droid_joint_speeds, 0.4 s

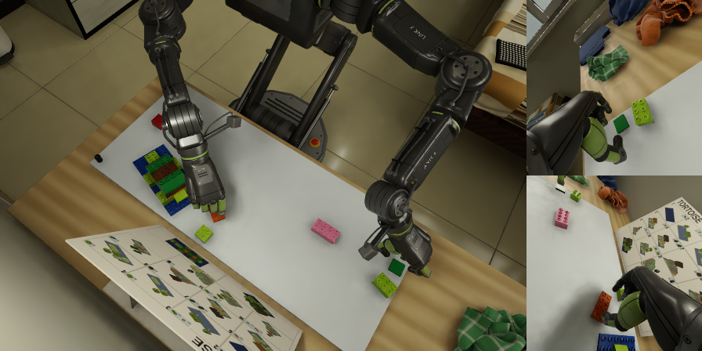R joints 82 -14 -84 41 81 -52 -4, 573 202 63, 0 0 -100, 54 84 0, 27, tips 15 18 124, 15 76 125, 6 43 74, -10 40 66, -21 39 60. L joints 102 74 -120 79 59 -79 104, 439 629 41, -1 0 -100, 2 -100 0, 29, tips 16 -16 107, 16 -77 107, 6 -43 74, -10 -41 66, -21 -39 59. Torso joints 313. Base. Camera 808 480 877, -39 -25 -89, -58 81 3

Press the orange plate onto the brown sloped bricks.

[0.00, 0.00, 0.00, 0.00, 0.00, 0.00, 0.00, 0.72, 0.000, 0.000, 0.000, 0.000, 0.000, 0.000, 0.000, 0.000, 0.000, 0.000, 0.000, 0.000, 0.000, 0.000, 0.000, -0.03, -0.01, 0.00, -0.08, 0.02, 0.01, 0.02, 0.70, 0.000, 0.000, 0.000, 0.000, 0.000, 0.000, 0.000, 0.000, 0.000, 0.000, 0.000, 0.000, 0.000, 0.000, 0.000, 0.000, 0.000, 0.000, 0.000]
